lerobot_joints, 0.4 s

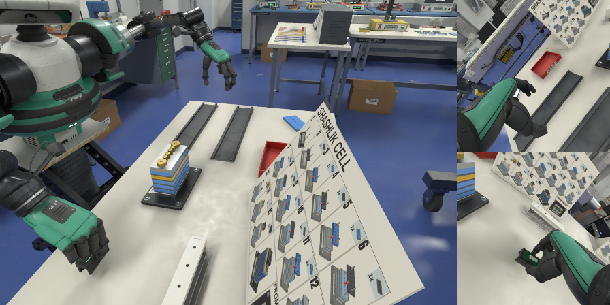R joints 92 97 -93 138 60 -54 42, 409 -296 50, 0 0 -100, 99 13 0, 10, tips 15 29 124, 15 63 125, 7 45 62, -10 42 56, -22 42 51. L joints 71 102 -48 131 91 -63 24, 414 322 183, 1 -1 -100, -98 20 -1, 77, tips 15 -1 124, 24 -93 126, 6 -93 125, -10 -40 66, -21 -39 60. Torso joints 230. Base. Camera 777 -516 496, -30 78 -54, 93 36 0
{"right_j1.pos": 92.2, "right_j2.pos": 97.5, "right_j3.pos": -93.3, "right_j4.pos": 137.9, "right_j5.pos": 59.5, "right_j6.pos": -53.6, "right_j7.pos": 42.3, "right_grip.pos": 11, "right_thumb_x.pos": 15.2, "right_thumb_y.pos": 28.5, "right_thumb_z.pos": 124.2, "right_index_x.pos": 15.2, "right_index_y.pos": 62.8, "right_index_z.pos": 125.4, "right_middle_x.pos": 6.7, "right_middle_y.pos": 45.0, "right_middle_z.pos": 62.3, "right_ring_x.pos": -10.5, "right_ring_y.pos": 42.5, "right_ring_z.pos": 56.0, "right_little_x.pos": -22.0, "right_little_y.pos": 42.0, "right_little_z.pos": 51.2, "left_j1.pos": 71.4, "left_j2.pos": 101.6, "left_j3.pos": -47.7, "left_j4.pos": 131.4, "left_j5.pos": 90.9, "left_j6.pos": -63.4, "left_j7.pos": 23.5, "left_grip.pos": 80, "left_thumb_x.pos": 15.2, "left_thumb_y.pos": -1.0, "left_thumb_z.pos": 124.2, "left_index_x.pos": 23.8, "left_index_y.pos": -93.0, "left_index_z.pos": 125.6, "left_middle_x.pos": 5.8, "left_middle_y.pos": -92.6, "left_middle_z.pos": 125.3, "left_ring_x.pos": -9.8, "left_ring_y.pos": -39.8, "left_ring_z.pos": 66.3, "left_little_x.pos": -21.5, "left_little_y.pos": -39.3, "left_little_z.pos": 59.9, "t1.pos": 230.2, "forward.pos": 0.0, "left.pos": 0.0, "turn_left.pos": 0.0}

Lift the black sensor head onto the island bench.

{"right_j1.pos": 89.7, "right_j2.pos": 96.7, "right_j3.pos": -95.3, "right_j4.pos": 137.1, "right_j5.pos": 55.0, "right_j6.pos": -50.7, "right_j7.pos": 44.6, "right_grip.pos": 0, "right_thumb_x.pos": 18.3, "right_thumb_y.pos": 60.8, "right_thumb_z.pos": 111.2, "right_index_x.pos": 22.2, "right_index_y.pos": 29.9, "right_index_z.pos": 109.4, "right_middle_x.pos": 6.7, "right_middle_y.pos": 45.0, "right_middle_z.pos": 62.2, "right_ring_x.pos": -10.7, "right_ring_y.pos": 42.7, "right_ring_z.pos": 55.8, "right_little_x.pos": -21.4, "right_little_y.pos": 41.2, "right_little_z.pos": 51.8, "left_j1.pos": 71.4, "left_j2.pos": 101.7, "left_j3.pos": -47.7, "left_j4.pos": 131.4, "left_j5.pos": 90.9, "left_j6.pos": -63.4, "left_j7.pos": 23.5, "left_grip.pos": 80, "left_thumb_x.pos": 15.3, "left_thumb_y.pos": -0.9, "left_thumb_z.pos": 124.2, "left_index_x.pos": 23.8, "left_index_y.pos": -93.0, "left_index_z.pos": 125.6, "left_middle_x.pos": 5.8, "left_middle_y.pos": -92.4, "left_middle_z.pos": 125.3, "left_ring_x.pos": -9.8, "left_ring_y.pos": -39.7, "left_ring_z.pos": 66.3, "left_little_x.pos": -21.3, "left_little_y.pos": -39.3, "left_little_z.pos": 59.9, "t1.pos": 230.2, "forward.pos": 0.0, "left.pos": 0.0, "turn_left.pos": 0.0}
